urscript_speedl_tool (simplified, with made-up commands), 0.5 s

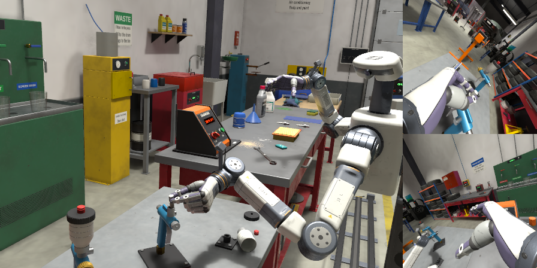R 350 183 1631, -46 43 -78, -88 -31 35, 96, tips 15 -12 123, 21 106 124, 4 106 125, -13 107 122, -28 104 102. L -52 436 1001, -96 24 -17, -20 -12 97, 2, tips 17 -33 125, 16 -55 126, 6 -45 63, -10 -43 56, -22 -42 51. Base. Camera 654, 1 24 97, 100 -5 0

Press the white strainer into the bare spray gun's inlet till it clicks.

right: speedl(in_tool([0.000, 0.000, 0.000, 0.00, 0.00, 0.00]), a=5)
right: rq_move(0)
right: set_thumb([0.000, 0.000, 0.000])
right: set_index([0.000, 0.000, 0.000])
right: set_middle([0.000, 0.000, 0.000])
right: set_ring([0.000, 0.000, 0.000])
right: set_little([0.000, 0.000, 0.000])
left: speedl(in_tool([0.024, 0.002, -0.005, 0.00, 0.00, 0.00]), a=5)
left: rq_move(255)
left: set_thumb([0.000, 0.000, 0.000])
left: set_index([0.000, 0.000, 0.000])
left: set_middle([0.000, 0.000, 0.000])
left: set_ring([0.000, 0.000, 0.000])
left: set_little([0.000, 0.000, 0.000])
set_base([0.000, 0.000, 0.000])
